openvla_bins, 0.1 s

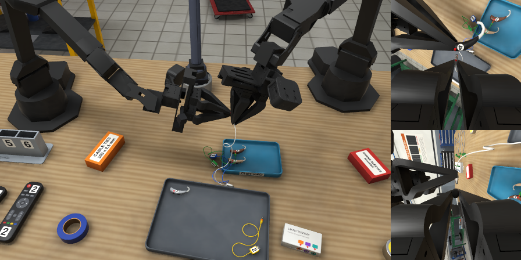R 62 -40 673, 97 21 8, -21 71 67, 8. L 84 -21 648, -36 77 52, 90 15 40, 4. Camera 633, -1 -71 -71

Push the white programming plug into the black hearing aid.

128 128 128 128 128 128 14 128 127 128 128 128 128 0
